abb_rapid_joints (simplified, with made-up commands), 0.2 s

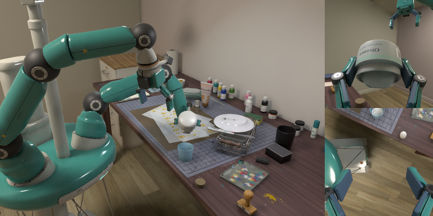R joints -42 42 54 -4 88 -47, 458 121 1111, 0 25 -97, 100 0 0, 95. L joints 49 50 99 76 113 23, 456 334 958, 42 -76 50, -88 -47 4, 74. Torso joints 478. Camera 910 -496 1443, -52 75 -41, 82 57 -1
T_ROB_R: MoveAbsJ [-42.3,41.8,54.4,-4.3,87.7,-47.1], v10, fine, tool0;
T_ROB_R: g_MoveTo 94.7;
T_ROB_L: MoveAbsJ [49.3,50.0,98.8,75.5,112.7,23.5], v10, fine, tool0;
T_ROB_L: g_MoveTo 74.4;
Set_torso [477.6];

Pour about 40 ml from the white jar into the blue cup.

T_ROB_L: MoveAbsJ [49.5,49.8,100.1,77.6,111.8,27.8], v50, fine, tool0;
T_ROB_L: g_MoveTo 64.7;
